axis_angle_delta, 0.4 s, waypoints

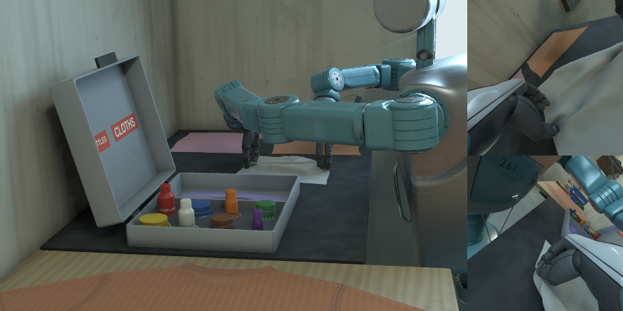R 421 -131 24, 0 0 -100, -13 99 0, 0, tips 17 44 122, 22 55 124, 4 54 123. L 631 -121 16, 0 0 -100, -13 99 0, 40, tips 15 -20 124, 21 -74 125, 4 -74 125. Base. Camera -146 1637 540, 41 -88 -25, -91 -42 -3

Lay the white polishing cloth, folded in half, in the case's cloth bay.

right position: 0.1 0.0 0.0; rotation: -0.01 0.24 0.97 0.5; thumb: 0.0 1.1 -0.5; index: -0.2 -1.0 -0.4; middle: 0.0 -0.2 -0.1
left position: 0.0 0.0 -0.2; rotation: -0.28 -0.03 0.96 1.0; gripper: 2.7; thumb: 0.1 -1.1 -0.1; index: 0.0 0.7 -0.1; middle: 0.0 0.4 -0.1
base: 0.0 0.0 0.0
